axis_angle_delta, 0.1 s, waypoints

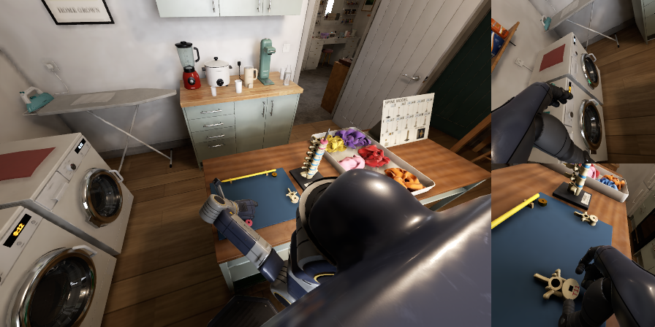R 379 -279 887, 26 -12 -96, -41 -91 0, 27, tips 16 17 107, 16 76 108, 6 43 74, -10 40 66, -22 39 59. L 494 348 1273, 0 0 -100, -100 0 0, 96, tips 15 12 123, 21 -106 124, 4 -106 125, -13 -107 122, -28 -104 102. Base. Head -40 45. Camera 94 -52 1536, 54 -46 -70, -64 -76 0

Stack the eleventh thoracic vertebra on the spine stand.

right position: 0.0 0.0 -2.2; rotation: 0.40 0.42 0.82 0.1; gripper: 2.7; thumb: 0.1 0.0 0.0; index: 0.0 0.1 0.0; middle: 0.0 0.0 0.0; ring: 0.0 0.1 -0.1; little: 0.0 -0.1 -0.1
left position: 0.0 0.0 0.0; rotation: 0.53 -0.85 -0.01 0.1
base: 0.0 0.0 0.1
head: 0.1 0.0
